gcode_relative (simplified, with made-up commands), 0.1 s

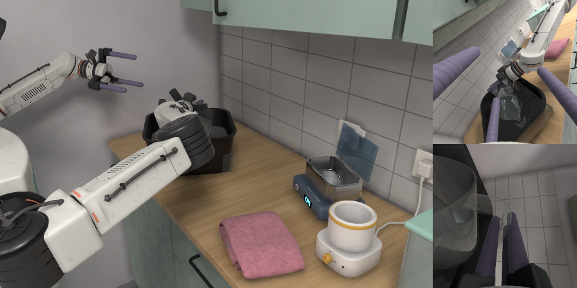R 783 337 230, 80 59 -12, -30 56 77, 17. L 554 369 358, 58 -80 -11, -77 -51 -39, 116. Camera 37 -822 693, 53 74 -42, 81 -59 -3

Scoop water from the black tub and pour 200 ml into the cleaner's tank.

T1 G91 G1 X0.0 Y0.0 Z1.2 A0.0 B0.0 C0.0 S6.6
